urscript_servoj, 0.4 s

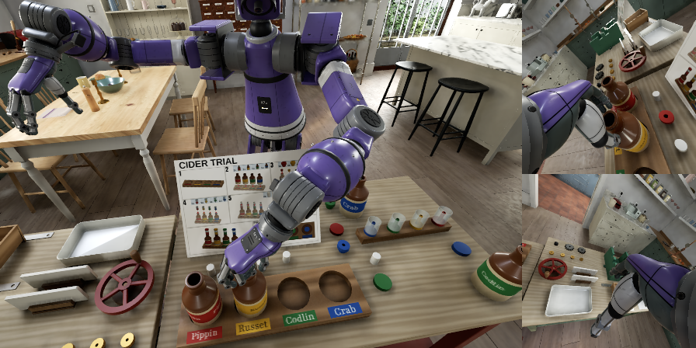R joints 105 73 -62 97 -104 81 -155, 516 -395 409, 0 0 -100, 100 -6 0, 96, tips 15 -12 123, 21 106 124, 4 106 125, -13 107 122. L joints 82 30 -59 62 78 -58 -29, 636 137 165, 2 1 -100, -65 76 -1, 54, tips 14 -12 124, 23 -82 126, 5 -81 126, -10 -42 60. Torso joints 486. Base. Camera 871 262 643, -74 -26 -62, -30 95 -4
servoj([1.8383, 1.2714, -1.0794, 1.6870, -1.8201, 1.4217, -2.7102]) # right
rq_move(0) # right
set_thumb([0.015, -0.012, 0.123]) # right
set_index([0.021, 0.106, 0.124]) # right
set_middle([0.004, 0.106, 0.125]) # right
set_ring([-0.013, 0.107, 0.122]) # right
servoj([1.4245, 0.5164, -1.0332, 1.0819, 1.3533, -1.0126, -0.4979]) # left
rq_move(111) # left
set_thumb([0.014, -0.012, 0.124]) # left
set_index([0.023, -0.082, 0.126]) # left
set_middle([0.005, -0.081, 0.126]) # left
set_ring([-0.010, -0.042, 0.060]) # left
set_torso([0.486])
set_base([0.000, 0.000, 0.0000])

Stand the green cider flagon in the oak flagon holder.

servoj([1.8393, 1.2711, -1.0791, 1.6873, -1.8203, 1.4225, -2.7098]) # right
servoj([1.4554, 0.5658, -1.0205, 1.1753, 1.3302, -1.0637, -0.3980]) # left
rq_move(106) # left
set_thumb([0.015, -0.011, 0.125]) # left
set_index([0.023, -0.083, 0.125]) # left
set_middle([0.006, -0.082, 0.126]) # left
set_ring([-0.010, -0.041, 0.066]) # left
